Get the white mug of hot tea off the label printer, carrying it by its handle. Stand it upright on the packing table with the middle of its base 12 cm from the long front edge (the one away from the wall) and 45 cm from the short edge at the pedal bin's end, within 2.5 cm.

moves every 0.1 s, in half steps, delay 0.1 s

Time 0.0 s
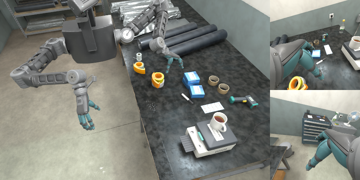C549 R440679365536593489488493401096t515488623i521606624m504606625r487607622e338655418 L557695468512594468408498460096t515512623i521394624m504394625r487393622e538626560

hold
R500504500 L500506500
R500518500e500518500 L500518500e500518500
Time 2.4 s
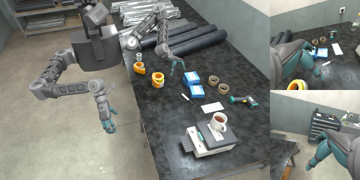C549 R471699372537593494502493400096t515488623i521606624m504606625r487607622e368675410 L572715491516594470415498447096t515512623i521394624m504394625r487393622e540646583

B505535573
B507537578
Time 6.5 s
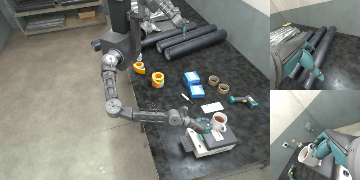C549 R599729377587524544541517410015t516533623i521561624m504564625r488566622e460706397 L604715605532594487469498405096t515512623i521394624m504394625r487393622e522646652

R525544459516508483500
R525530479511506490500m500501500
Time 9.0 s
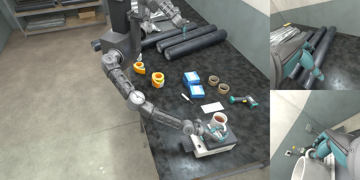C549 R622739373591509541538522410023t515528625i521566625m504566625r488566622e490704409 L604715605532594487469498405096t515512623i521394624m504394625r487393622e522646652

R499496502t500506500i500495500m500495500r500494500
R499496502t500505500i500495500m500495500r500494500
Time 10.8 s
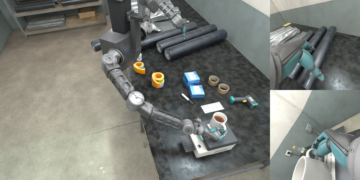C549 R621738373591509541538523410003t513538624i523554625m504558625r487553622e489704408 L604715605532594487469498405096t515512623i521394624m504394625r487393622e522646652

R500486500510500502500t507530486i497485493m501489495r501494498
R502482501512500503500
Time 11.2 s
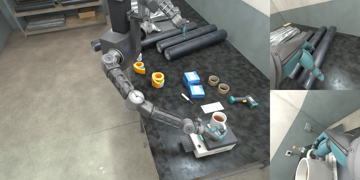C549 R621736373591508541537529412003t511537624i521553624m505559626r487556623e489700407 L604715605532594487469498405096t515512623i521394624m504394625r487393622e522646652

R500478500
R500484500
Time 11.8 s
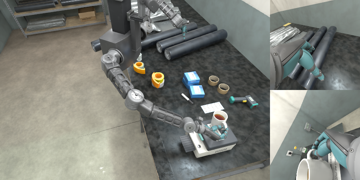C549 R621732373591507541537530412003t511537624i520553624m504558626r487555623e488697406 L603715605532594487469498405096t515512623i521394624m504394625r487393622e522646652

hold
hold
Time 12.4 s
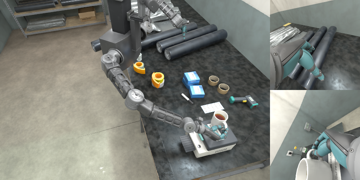C549 R621732373591507541537531412003t512537624i520553624m504558625r487554622e488697406 L604715605532594487469498405096t515512623i521394624m504394625r487393622e522646652

R484496506502498501500t514532484r502492497
R469494514502494501500
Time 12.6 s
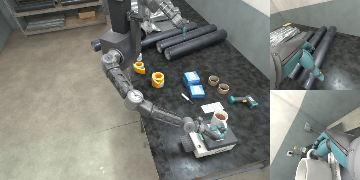C549 R620732374591507542538531413003t512537624i520553624m504558625r487554622e486698405 L604715605532594487469498405096t515512623i521394624m504394625r487393622e522646652

R454492519503492499500
R435492527503490499500
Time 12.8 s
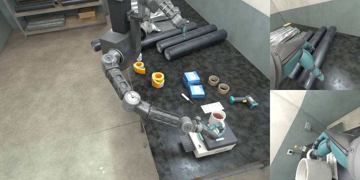C549 R616732376590507544540531414003t512537624i520553624m504558625r487555622e480699402 L604715605532594487469498405096t515512623i521394624m504394625r487393622e522646652

R421490534503488499500t515532484r501492496
R411490541503486499500
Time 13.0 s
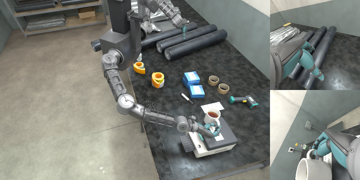C549 R607731379588507547543531415003t512537624i520553624m504558625r487555622e469701398 L604715605532594487469498405096t515512623i521394624m504394625r487393622e522646652

R406494543503484499500
R404498546503484499500
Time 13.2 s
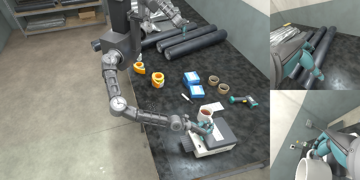C549 R597730383585507552548530418003t512537624i520554624m504558625r487554622e459700395 L603715605532594487469498405096t515512623i521394624m504394625r487393622e522646652

R402502545502484501500
R404506546502484501500
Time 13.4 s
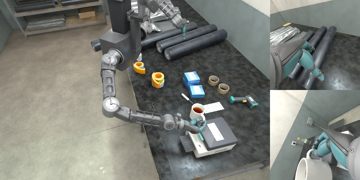C549 R587730388582507556552530420003t512537624i520554624m504558625r487554622e449697394 L603715605532594487469498405096t515512623i521394624m504394625r487393622e522646652

R405510544503484499500t516532484e418474497
R405518544503484499500e424480503
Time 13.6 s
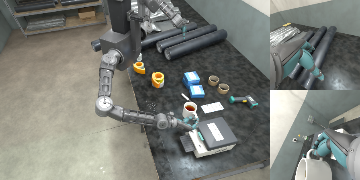C549 R577731392579507561556530423003t512538624i520554624m504558625r487554622e440695393 L604715605532594487469498405096t515512623i521394624m504394625r487393622e522646652

R405526544503484499500e429474505
R409532540503484499500
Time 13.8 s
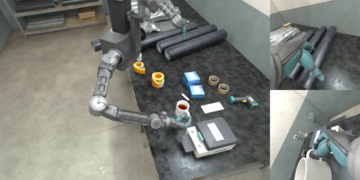C549 R567734397576507565561529426003t513538624i520554624m504558625r487554621e433692394 L603715605532594487469498405096t515512623i521394624m504394625r487393622e522646652

R414542538504484502500
R419554538504484502500
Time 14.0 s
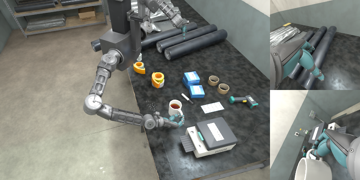C549 R558738401572507569564529429003t513538624i520554624m504558625r487554621e427691395 L604715605532594487469498405096t515512623i521394624m504394625r487393622e522646652

R425564534503486499500
R437576528503486499500
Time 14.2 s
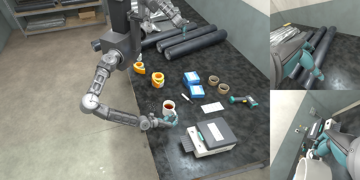C549 R549745405569506572568529433003t513537624i520554624m504558625r487554621e423691396 L603715605532594487469498405096t515512623i521394624m504394625r487393622e522646652

R448582522502486501500t517532483r502494497
R464582516502486501500
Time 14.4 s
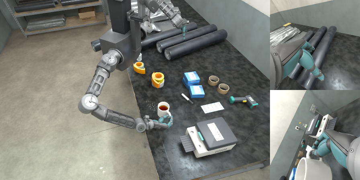C549 R543753408565506576571529436003t513538624i520554624m504558625r487554621e423693396 L603715605532594487469498405096t515512623i521394624m504394625r487393622e522646652

R475574511502488501500
R486562507502490501500
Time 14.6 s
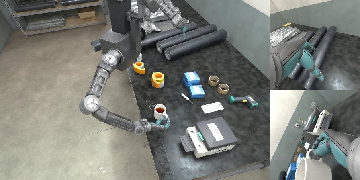C549 R540762409561506579574529440003t513538624i520554625m504558625r488554621e426695396 L604715605532594487469498405096t515512623i521394624m504394625r487393622e522646652

R494548504502492501500
R497534501
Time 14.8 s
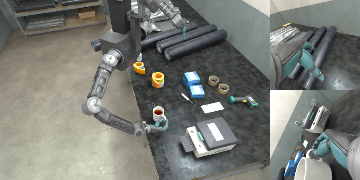C549 R539767410559506581576529442003t513538624i520554625m504558625r488554621e428698396 L604715605532594487469498405096t515512623i521394624m504394625r487393622e522646652

R500520500501498503500
R501508498
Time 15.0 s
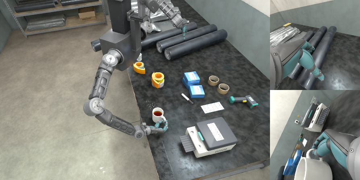C549 R539770410558506581577529443003t513538624i520554625m504558625r488554621e430699396 L604715605532594487469498405096t515512623i521394624m504394625r487393622e522646652

hold
R501498498
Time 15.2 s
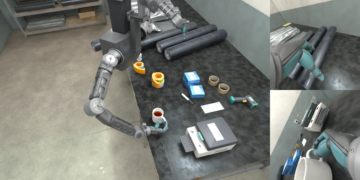C549 R539770410558506581577529443003t514538624i520554625m504558625r488554621e430699396 L604715605532594487469498405096t515512623i521394624m504394625r487393622e522646652

hold
hold
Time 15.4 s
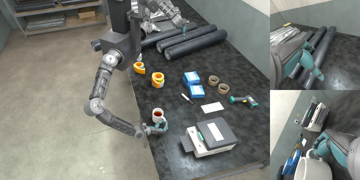C549 R539770410558506581577529443003t514538624i520554625m504558625r488554621e430699396 L604715605532594487469498405096t515512623i521394624m504394625r487393622e522646652

R500502500m500489495r500495498
R500506500
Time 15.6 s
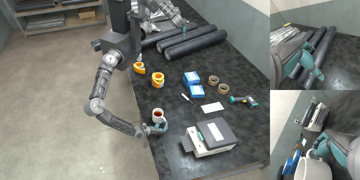C549 R539770410558506581577529443003t514538624i520555625m504558625r488554621e430699396 L604715605532594487469498405096t515512623i521394624m504394625r487393622e522646652

R500508500
R500506500
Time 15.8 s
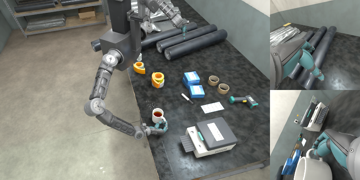C549 R539771410558506581577529443003t514538624i520555625m503558625r487554621e431700396 L604715605532594487469498405096t515512623i521394624m504394625r487393622e522646652

R500506500502500501500
R500506500
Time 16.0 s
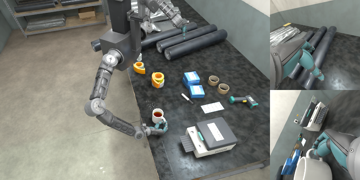C549 R539772410558506581577529443003t514538624i520555625m503558625r487553621e431700396 L604715605532594487469498405096t515512623i521394624m504394625r487393622e522646652

R500506500
R501506498
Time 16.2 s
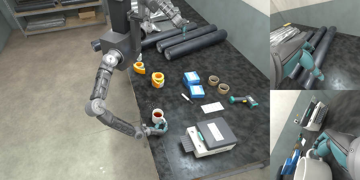C549 R539773410558506581577529443003t514538624i520555625m503558625r487553621e431701396 L604715605532594487469498405096t515512623i521394624m504394625r487393622e522646652

hold
hold
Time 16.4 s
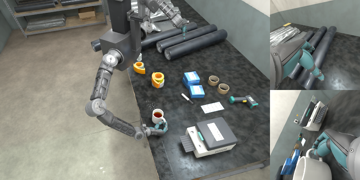C549 R539773410558506581577529443003t514538624i520555625m503558625r487553621e432701396 L604715605532594487469498405096t515512623i521394624m504394625r487393622e522646652

hold
R500500500498500499500t509516494i500493497m501495498r500498499
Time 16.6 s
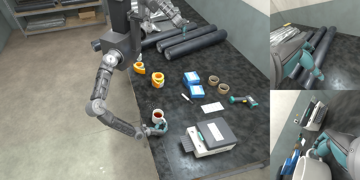C549 R539773410558506581577529443003t514538624i520555625m503558625r487553621e432701396 L604715605532594487469498405096t515512623i521394624m504394625r487393622e522646652

Rt499500500i500499500m500499500r500500501
Rt500498500i500502500m500502500r500502500
